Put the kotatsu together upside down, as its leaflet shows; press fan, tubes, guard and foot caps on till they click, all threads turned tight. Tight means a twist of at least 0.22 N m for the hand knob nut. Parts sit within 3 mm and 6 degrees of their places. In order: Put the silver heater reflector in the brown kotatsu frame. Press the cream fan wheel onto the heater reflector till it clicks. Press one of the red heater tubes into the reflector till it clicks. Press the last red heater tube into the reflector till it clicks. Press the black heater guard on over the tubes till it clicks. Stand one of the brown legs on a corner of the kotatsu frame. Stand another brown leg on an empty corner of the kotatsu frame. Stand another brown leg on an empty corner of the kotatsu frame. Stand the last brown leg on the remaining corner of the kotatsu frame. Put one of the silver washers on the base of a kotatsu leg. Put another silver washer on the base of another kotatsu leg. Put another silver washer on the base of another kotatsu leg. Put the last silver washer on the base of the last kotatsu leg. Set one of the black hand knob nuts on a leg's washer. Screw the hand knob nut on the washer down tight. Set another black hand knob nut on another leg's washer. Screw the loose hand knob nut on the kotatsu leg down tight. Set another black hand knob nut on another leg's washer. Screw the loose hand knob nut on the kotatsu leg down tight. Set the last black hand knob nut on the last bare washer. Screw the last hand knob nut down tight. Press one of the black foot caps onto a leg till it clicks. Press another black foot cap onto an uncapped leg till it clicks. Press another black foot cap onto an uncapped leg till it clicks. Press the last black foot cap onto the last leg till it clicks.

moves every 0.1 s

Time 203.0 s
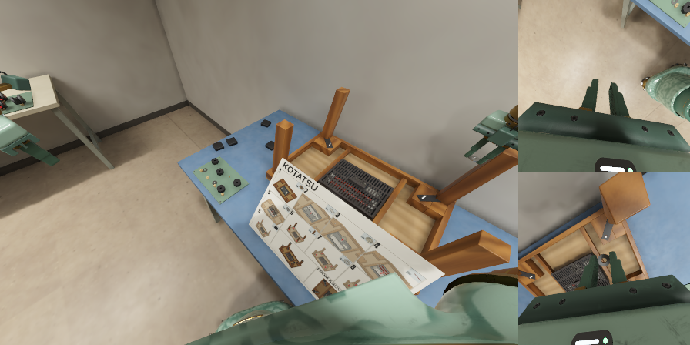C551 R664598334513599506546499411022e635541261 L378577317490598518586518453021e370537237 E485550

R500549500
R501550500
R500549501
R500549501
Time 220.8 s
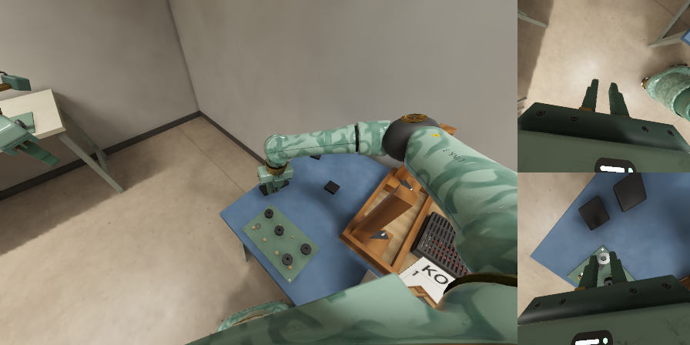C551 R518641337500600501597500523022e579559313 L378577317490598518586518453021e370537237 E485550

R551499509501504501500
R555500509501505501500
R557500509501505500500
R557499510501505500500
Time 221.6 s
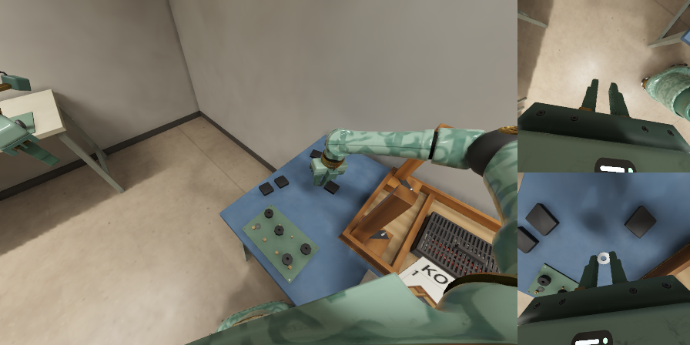C551 R565641345499600504600501509022e610555297 L378577317490598518586518453021e370537237 E485550

R557499509502505499500e522492482
R558499509502505500500
R565499509502506500500
R570500506502507500500
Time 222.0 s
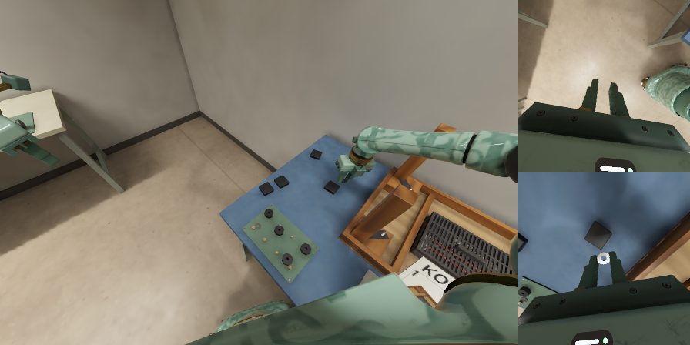C551 R590641349500600506600500502022e619553289 L378577317490598518586518453021e370537237 E485550

R575499502502509500500
R573499498503509500500
R568499494503509499500
R562499492503509499500
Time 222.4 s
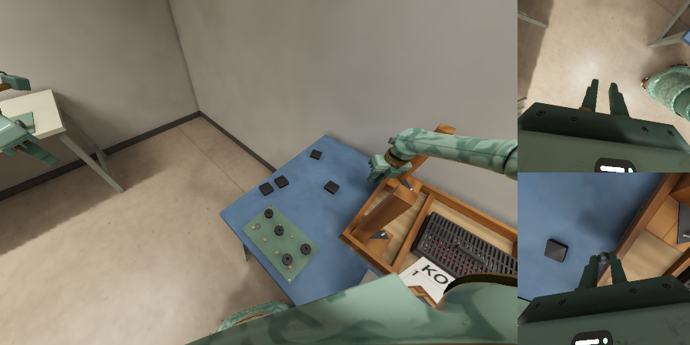C551 R619641347501600509599500489022e626551280 L378577317490598518586518453021e370537237 E485550

R559499491502509499500
R557500492502508500500
R557499492502508500500
R555499492503508499500
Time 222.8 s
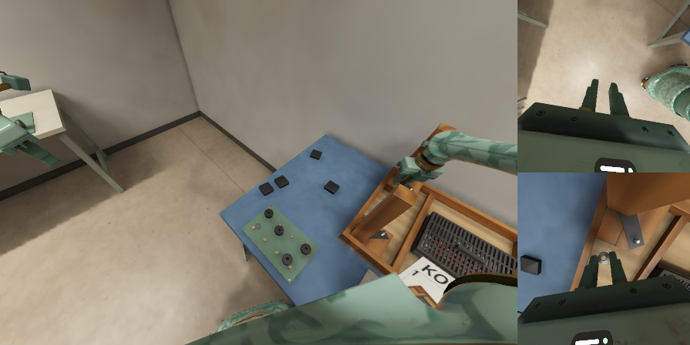C551 R643641344502599511597501477022e628551276 L378577317490598518586518453021e370537237 E485550

R548499493502507499500
R537500495502505499500
R522507497501503499500
R511512498
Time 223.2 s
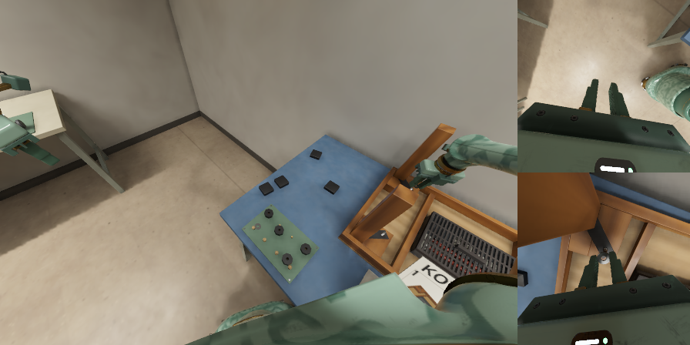C551 R656642342504599513596500471022e628553276 L378577317490598518586518453021e370537237 E485550

R504510499
hold
hold
hold
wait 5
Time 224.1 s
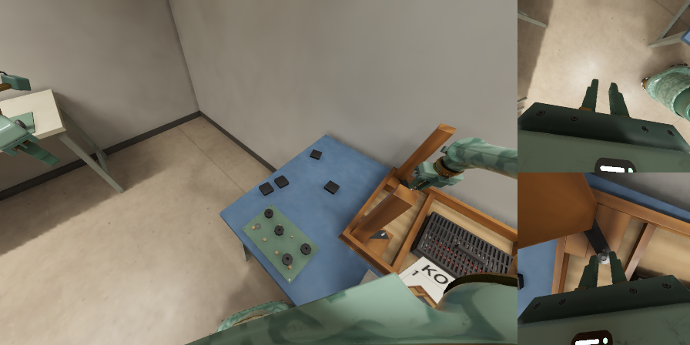C551 R657645341504599513596500471022e627555277 L378577317490598518586518453021e370537237 E485550

R500501502
R500503503
R500505503
R500507501e495503507
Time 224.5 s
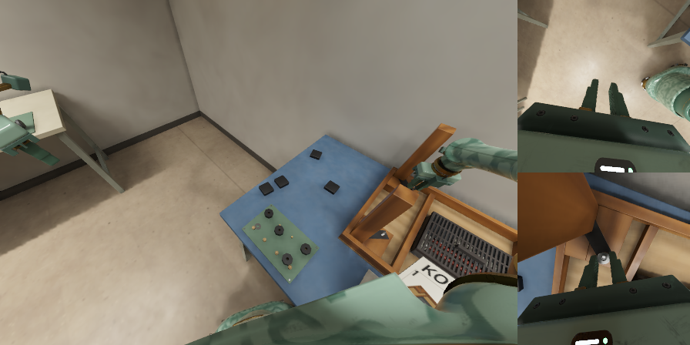C551 R657647342504599513596500471022e626556279 L378577317490598518586518453021e370537237 E485550

R500509500
R501510500
R500510500
R500507500
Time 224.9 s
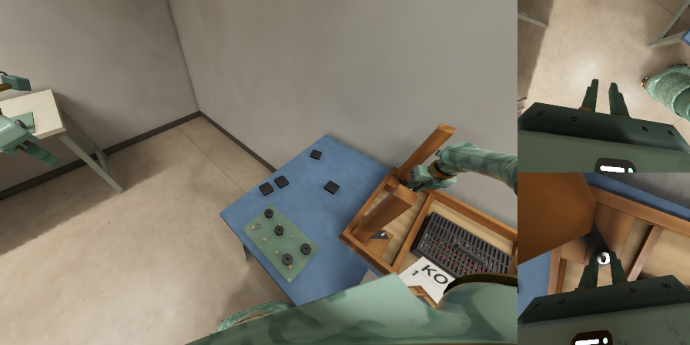C551 R657651343504599513596500471022e623559281 L378577317490598518586518453021e370537237 E485550

R500504500
hold
hold
hold
R500501500500500500510
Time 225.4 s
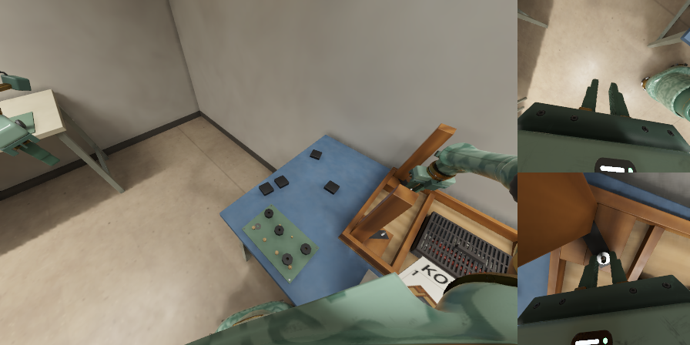C551 R658651343504599513596500471022e623560282 L378577317490598518586518453021e370537237 E485550

R500501500500500500509
hold
hold
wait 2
R500493499
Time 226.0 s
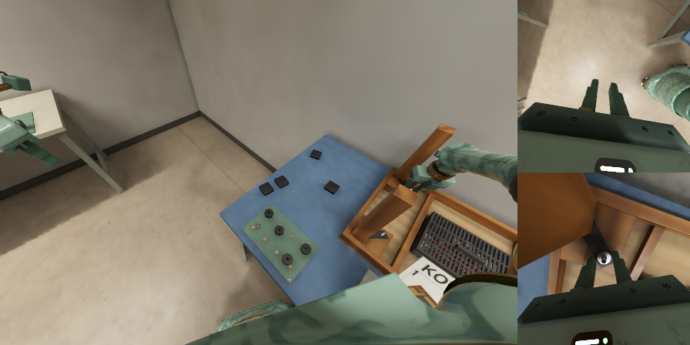C551 R657651343504599513596500471031e622560282 L378577317490598518586518453021e370537237 E485550

R500485499
R499473499
R496467498500498501500
R488470496500491501500
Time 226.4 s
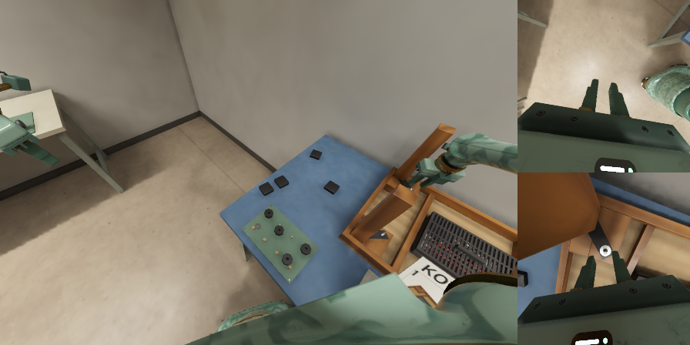C551 R656640342504599513596500473031e627553277 L378577317490598518586518453021e370537237 E485550

R478477494499483500500
R465476492498474500500
R456470490498466500500
R451467488498462500500
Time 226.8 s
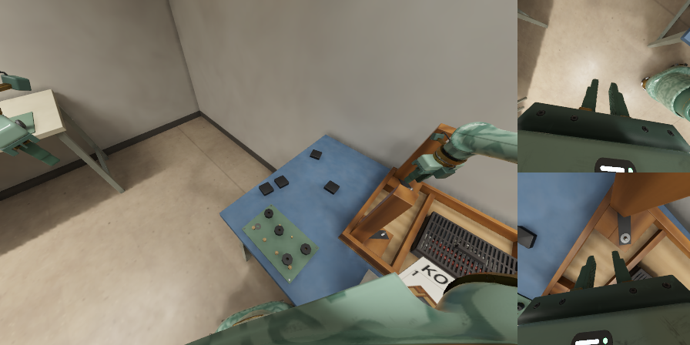C551 R641629339499599512599499512031e633546268 L378577317490598518586518453021e370537237 E485550

R449467487497460500500
R446467487497459500500
R442469487497458500500
R436475487497458499500
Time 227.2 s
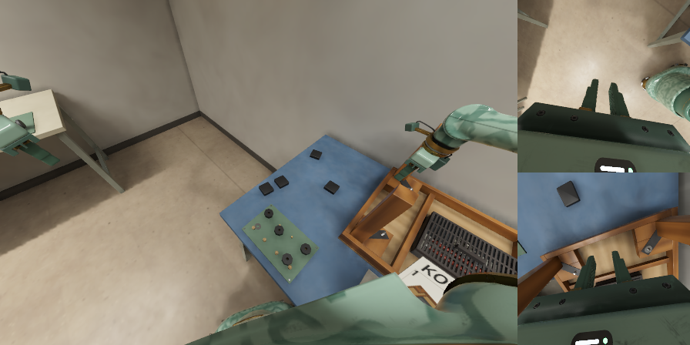C551 R619616334495600507576499565031e635542262 L378577317490598518586518453021e370537237 E485550

R431484487497459499500
R430495489498464499500
R433504491498470499500
R436510493499474499500
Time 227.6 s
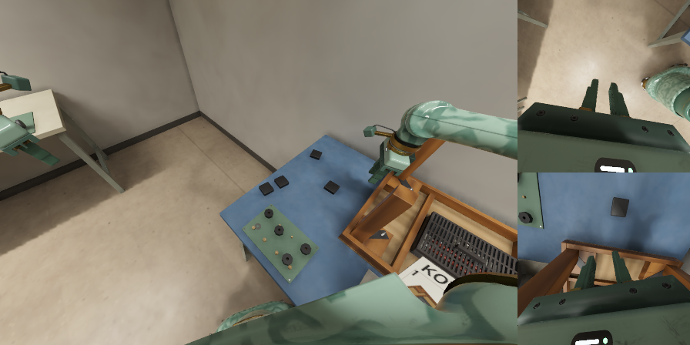C551 R591614330496600502537499593031e633543268 L378577317490598518586518453021e370537237 E485550

R439513494499476499500e483509534
R440513494499477499500
R441512494500478499500
R442513493500478499500
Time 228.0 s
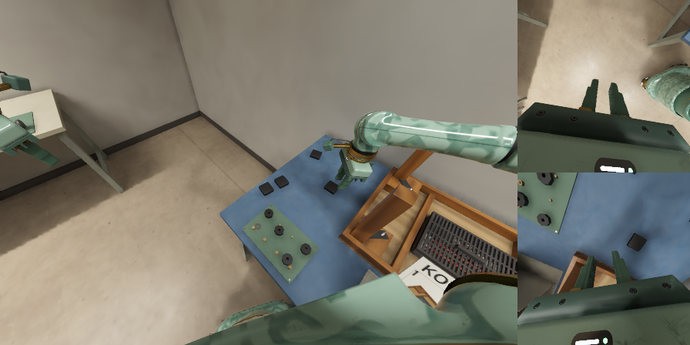C551 R566620328497600501505500600031e625548282 L378577317490598518586518453021e370537237 E485550

R442512494500478499500
R441512494500478499500
R442512494500478499500
R445512495500479499500
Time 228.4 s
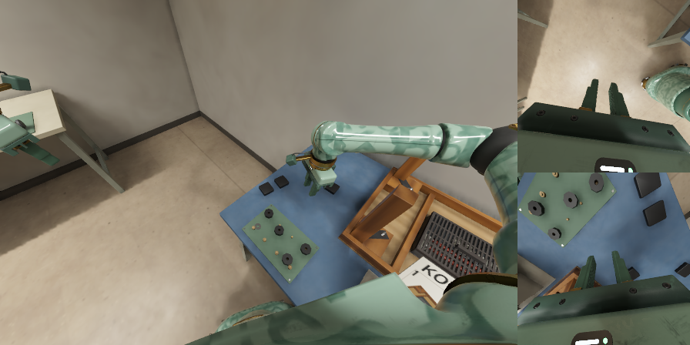C551 R542625326499600500473500596031e610554297 L378577317490598518586518453021e370537237 E485550

R451510496500481500500e461509526
R464507496501486500500
R478504498501491500500
R490502499
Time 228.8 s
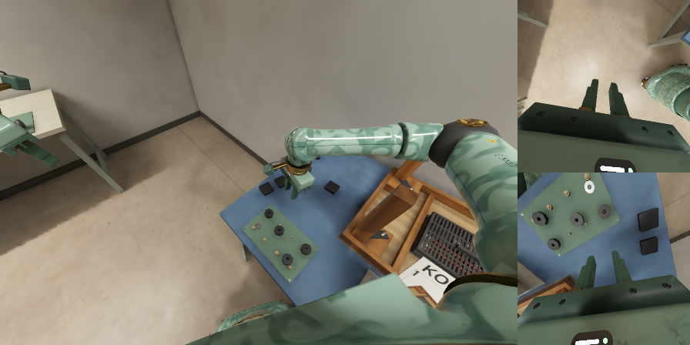C551 R528628325500600500456500590031e597557306 L378577317490598518586518453021e370537237 E485550

hold
hold
hold
B498502496
B492507482
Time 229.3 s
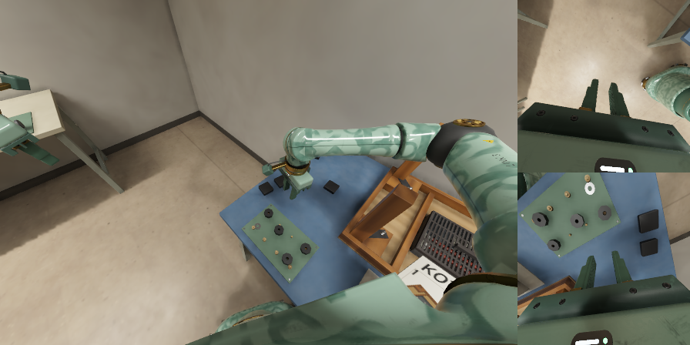C551 R528628325500600500456500590031e596557306 L378577317490598518586518453021e370537236 E485550

B484513464
B477519449
B472524440
B471525437
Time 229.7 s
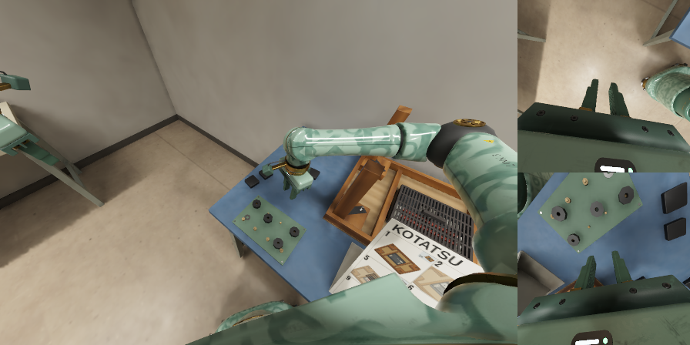C551 R528628325500600500456500590031e596557306 L378577317490598518586518453021e370537237 E485550

B472524440
B478519453
B486512469
hold
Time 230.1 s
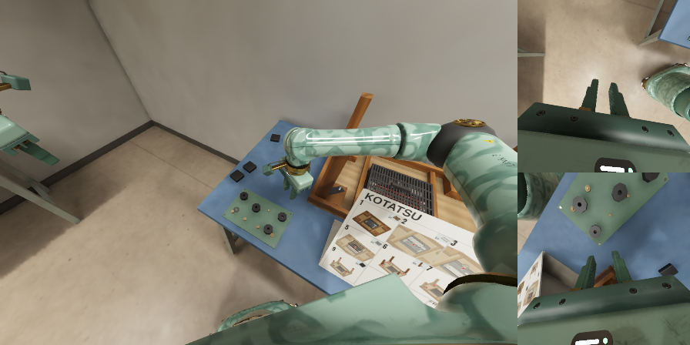C551 R528628325500600500456500590031e597557307 L378577317490598518586518453021e370537237 E485550

hold
hold
hold
R490502499
